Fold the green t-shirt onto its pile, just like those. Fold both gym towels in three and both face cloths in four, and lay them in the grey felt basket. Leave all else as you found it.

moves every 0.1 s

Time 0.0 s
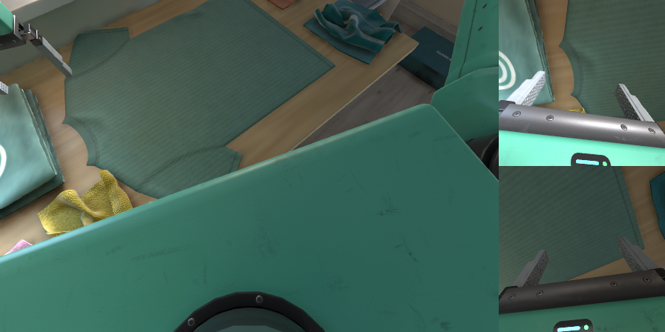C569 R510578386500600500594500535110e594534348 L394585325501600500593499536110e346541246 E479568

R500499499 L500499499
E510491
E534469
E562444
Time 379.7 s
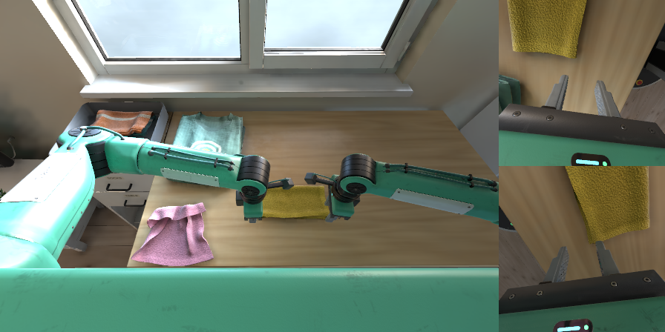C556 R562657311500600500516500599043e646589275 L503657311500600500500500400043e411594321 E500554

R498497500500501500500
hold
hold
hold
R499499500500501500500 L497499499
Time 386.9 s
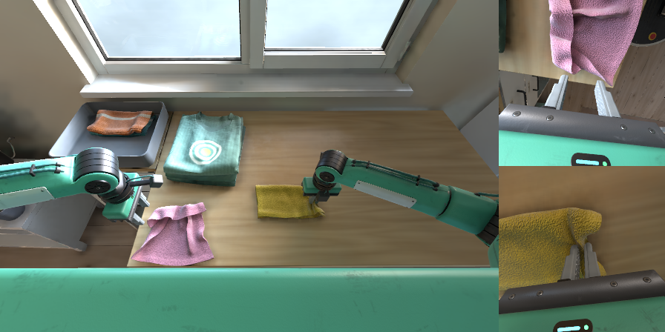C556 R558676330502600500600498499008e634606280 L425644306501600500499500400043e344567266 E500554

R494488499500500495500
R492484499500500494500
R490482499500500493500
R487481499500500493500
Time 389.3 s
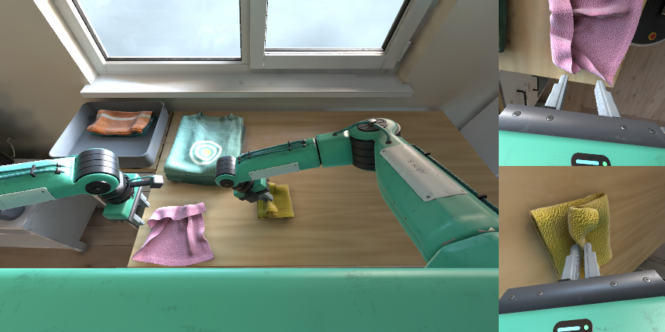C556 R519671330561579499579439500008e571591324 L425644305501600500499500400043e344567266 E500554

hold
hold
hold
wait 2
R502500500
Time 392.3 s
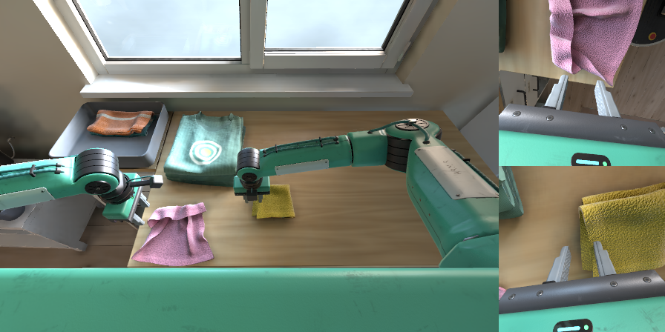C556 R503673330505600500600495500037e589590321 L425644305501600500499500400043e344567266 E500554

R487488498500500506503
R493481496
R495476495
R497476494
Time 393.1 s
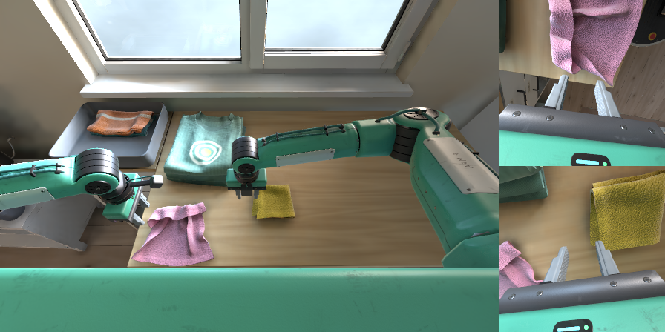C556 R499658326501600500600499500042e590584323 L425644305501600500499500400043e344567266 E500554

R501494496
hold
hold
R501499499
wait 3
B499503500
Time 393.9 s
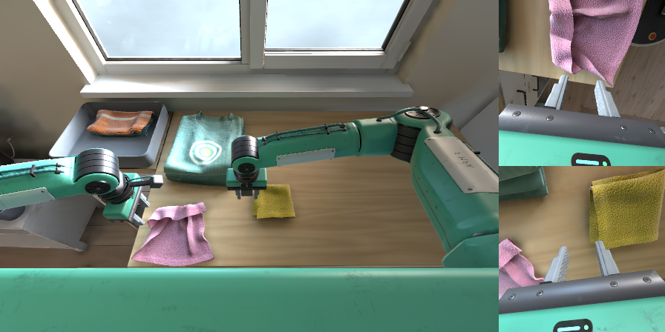C556 R499657325501600500600499500043e590583323 L425644305501600500499500400043e344567266 E500554

B495513500
B490526500
B486538500
B483547501
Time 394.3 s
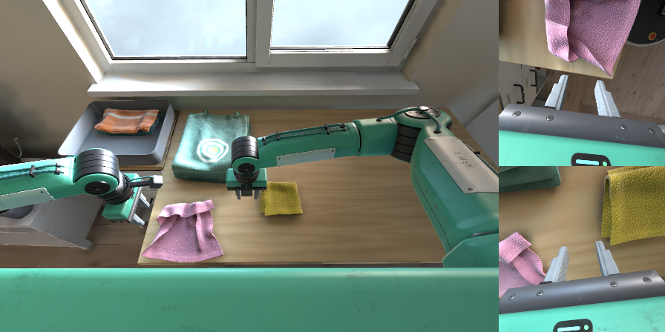C556 R499657325501600500600499500043e588583323 L425644305500600500500500400043e342567265 E500554

B480553501
B479555501
B480553501
B482548501
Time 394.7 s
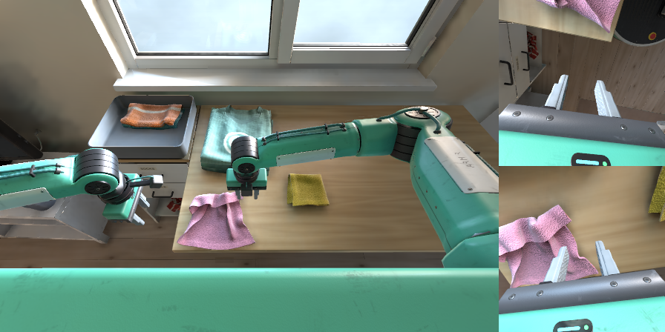C556 R500657325501600500600499500043e590583323 L425644305501600500500500400043e344567266 E500554

B485540501
L503499500500500501500 B489529500
B494516500
R503500500500500501500
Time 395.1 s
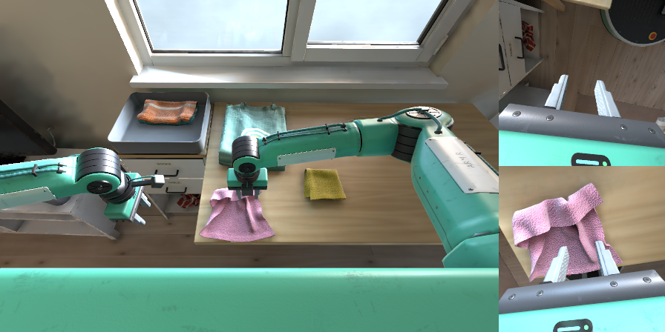C556 R501657325502600500600498500043e592583324 L426645306501600500499500400043e346568268 E500554

L503498500
hold
hold
hold
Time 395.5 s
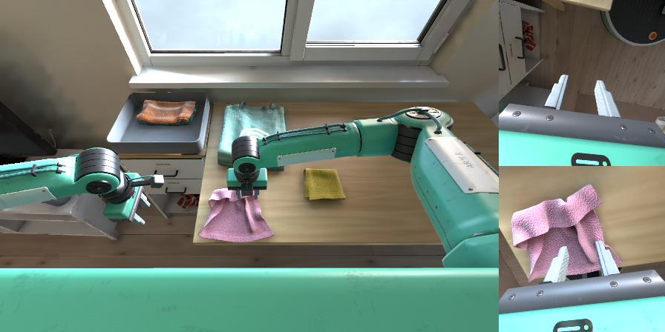C556 R499657325501600500600499500043e589584323 L425644305500600500499500400043e343567266 E500554

hold
hold
hold
R501499499500499500500
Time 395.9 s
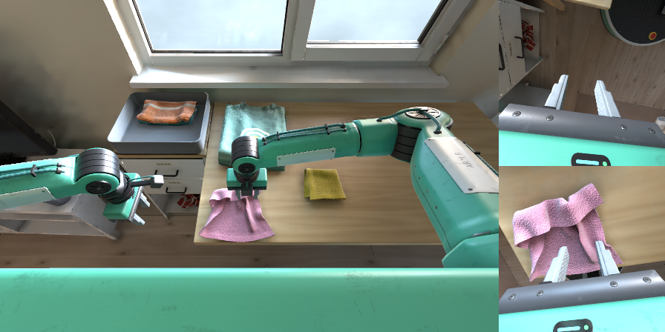C556 R499657325501600500600499500043e590584323 L425644305500600500500500400043e344567266 E500554

R501499498500498500500 L502500499
R501500498500497500500 L503500499
R502500498500495500500 L504500499
R503500497500494500500 L506501499
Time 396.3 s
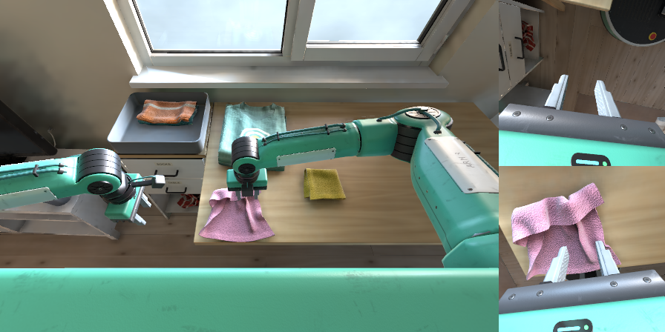C556 R500657325501600500600499505043e590583323 L426645305500600500500500400043e345568267 E500554

R504500496500492500500 L507502499
R504500495500490500500 L508502499
R504500495500488500500 L510502499
R504501495500487500500 L512503499
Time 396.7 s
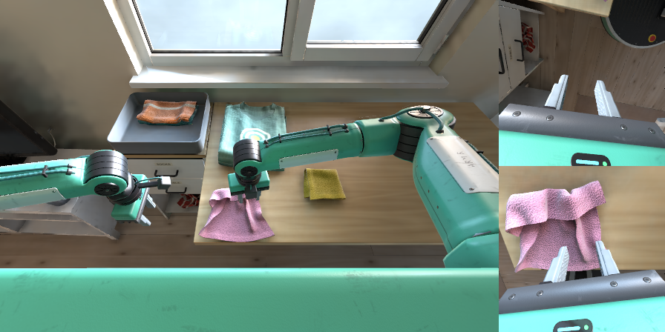C556 R501657323501600500598499518043e591583323 L429646305500600500500500400043e346570271 E500554

R505501495500485501500 L512504499
R505501494500484501500 L513504499
R505501493500483500500e502494501 L514504499
R505501493500483500500e502494501 L514504499
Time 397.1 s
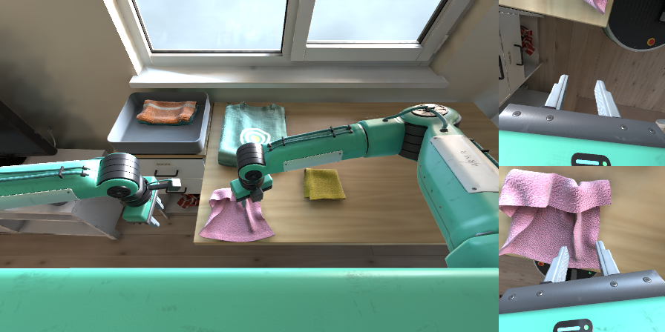C556 R503658321500600500590500543043e593581323 L435648305500600500499500400043e349573277 E500554

R505501493500483500500e502494501 L513504499
R506501493500483500500e502496500 L514504499
R506501494500483500500e503496500 L514504499
R506502494500483500500 L514504499
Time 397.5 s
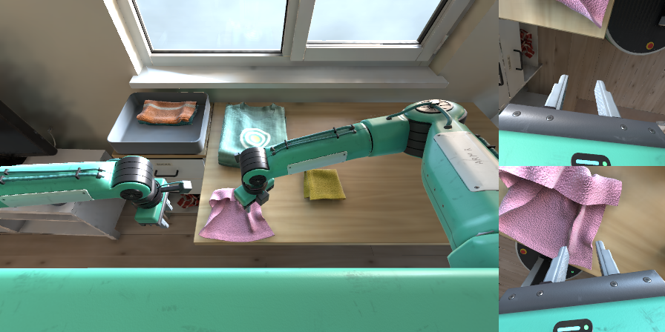C556 R505659318500600500575500566043e594579323 L441651305500600500499500400043e353576283 E500554

R505501493500483500500 L514504499
R505501493500483500500 L514504499
R506501494500483500500 L513504499
R506501494500484500500 L514504499
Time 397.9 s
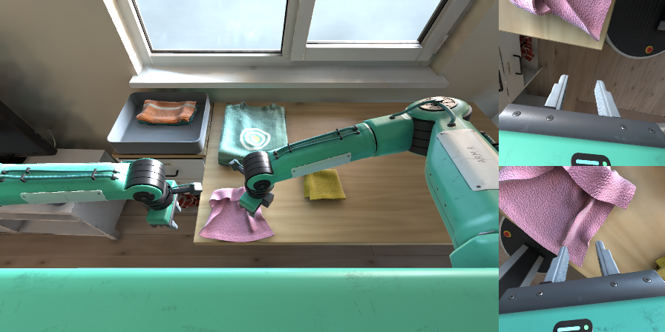C556 R506660316500600500558500581043e595577323 L446653305500600500499500400043e358579288 E500554

R505501493500484500500 L514504499
R505501493500483500500 L514504499
R505501493500483500500 L513505499
R505501493500483500500 L513505499
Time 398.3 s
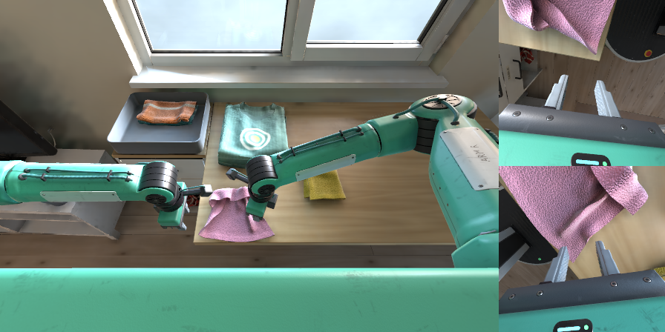C556 R509661313500600500532500595043e596576323 L452655305500600500499500400043e362583293 E500554

R505501493500483500500e500494501 L514504499
R506501494500483500500e500492501 L514504499e512505512
R505501494500483500500 L513504499e512505511
R505501493500483500500 L513504499e512506510
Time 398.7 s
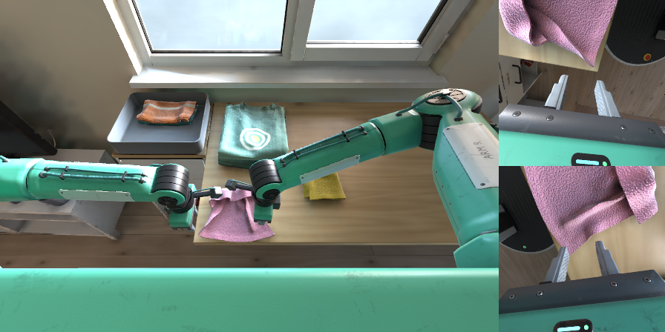C556 R511661310500600500506500600043e596573323 L458657305500600500499500400043e368585298 E500554

R505501493500483500500 L513504499e512506510
R505501494500484500500 L513504499
R505501494500485500500 L513504499
R504501495500486500500 L511503499
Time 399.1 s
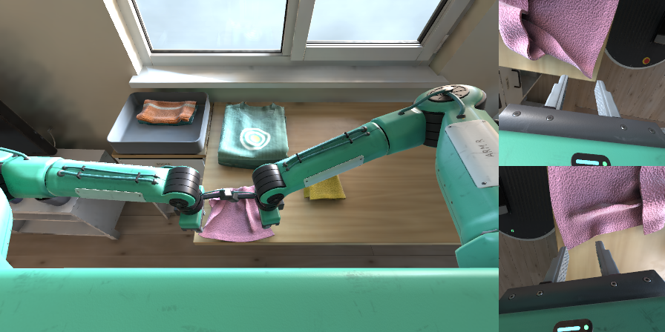C556 R513662308500600500481500598043e597571323 L464660305500600499499499400043e373588302 E500554

R504501495500488500500 L510502499501500500500
R503501495500490500500 L508502499
R503500496500491500500 L507502499
R502500497500493500500 L506502499
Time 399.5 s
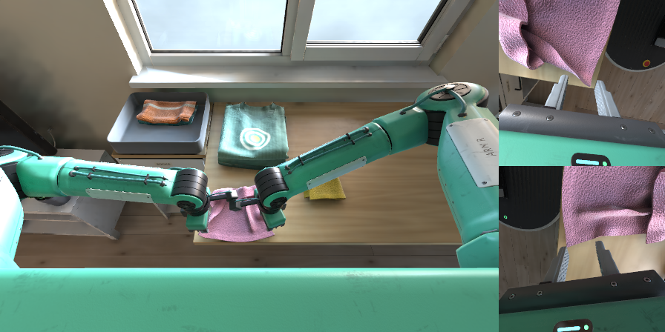C556 R514663306500600500466500594043e597570324 L467661305500600500499500400043e376590304 E500554

R502500497500495500500 L505501499
R502500498500496500500 L503500499
L502500499
hold
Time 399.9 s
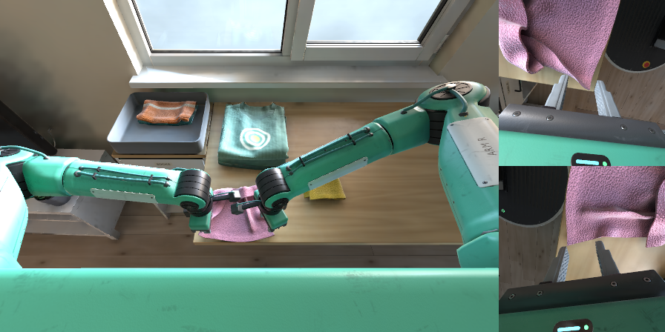C556 R514663306500600500459500591043e597570323 L469661305500600500499500400043e378591305 E500554

R500499498
hold
hold
hold
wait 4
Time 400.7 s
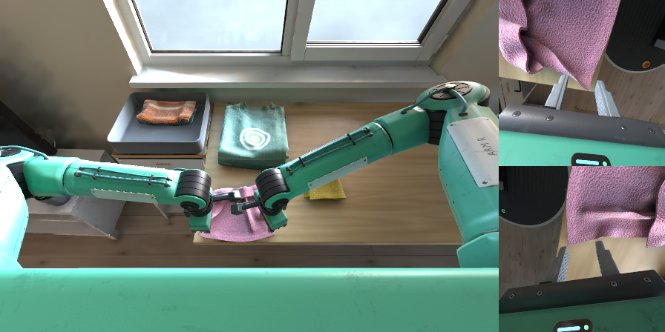C556 R514663305500600500459500591043e597570324 L469661304500600500499500400043e378591305 E500554

R500503499500501500500 L503504499500500500497
R500507499500502500500 L506509498
R500512500500503500500 L508515498
R500515500500504500500 L509519499
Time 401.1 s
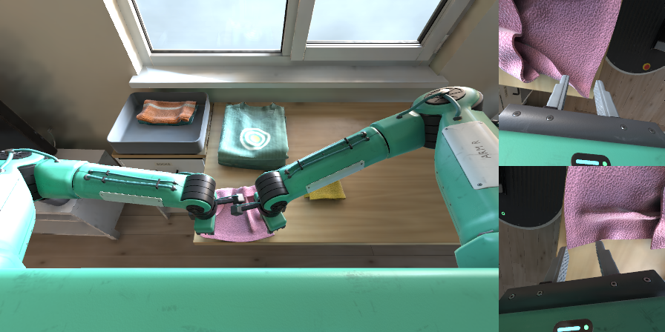C556 R514666305500600500461500592043e597572323 L471666304500600500499500400040e380594305 E500554

R500516499500503500500 L507522498
R500515499500502500500e496507500 L505521498500500499500
R500512499e496505500 L503517498
R500508499 L501512499
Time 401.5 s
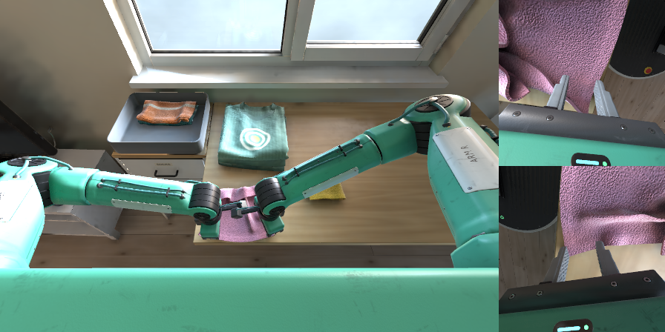C556 R514674305500600499465501594043e595577323 L473676304500600500499500400040e383599304 E500554

R500504499 L501506499
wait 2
L500499499
R501500499
R501504499
